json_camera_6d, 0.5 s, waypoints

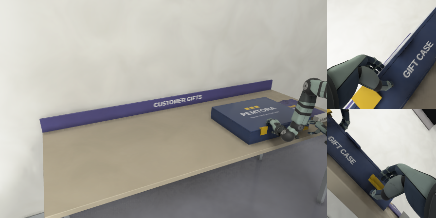R 936 128 1603, -44 27 85, -32 -94 13, 40, tips 12 13 105, 18 66 105, 3 66 105, -10 66 102. L 677 118 1553, -5 37 93, 6 93 -36, 42, tips 13 -13 105, 17 -66 105, 3 -68 105, -10 -66 102. Base. Camera 813, -1 -92 -40
{"right": {"position": [0.936, 0.128, 1.603], "rotation": [-0.839, 0.211, -0.502, -0.315, -0.940, 0.131], "gripper": 0.040, "thumb": [0.012, 0.013, 0.105], "index": [0.018, 0.066, 0.105], "middle": [0.003, 0.066, 0.105], "ring": [-0.010, 0.066, 0.102]}, "left": {"position": [0.677, 0.118, 1.553], "rotation": [0.997, -0.036, 0.069, 0.059, 0.929, -0.364], "gripper": 0.042, "thumb": [0.013, -0.013, 0.105], "index": [0.017, -0.066, 0.105], "middle": [0.003, -0.068, 0.105], "ring": [-0.010, -0.066, 0.102]}, "base": [0.000, 0.000, 0.000]}

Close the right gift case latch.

{"right": {"position": [0.923, 0.114, 1.621], "rotation": [-0.786, 0.240, -0.570, -0.356, -0.929, 0.099], "gripper": 0.040, "thumb": [0.012, 0.013, 0.105], "index": [0.018, 0.066, 0.105], "middle": [0.003, 0.065, 0.105], "ring": [-0.010, 0.066, 0.102]}, "left": {"position": [0.677, 0.122, 1.554], "rotation": [0.997, -0.040, 0.069, 0.063, 0.926, -0.373], "gripper": 0.038, "thumb": [0.012, -0.013, 0.105], "index": [0.018, -0.064, 0.106], "middle": [0.003, -0.062, 0.105], "ring": [-0.010, -0.066, 0.102]}, "base": [0.000, 0.000, 0.000]}
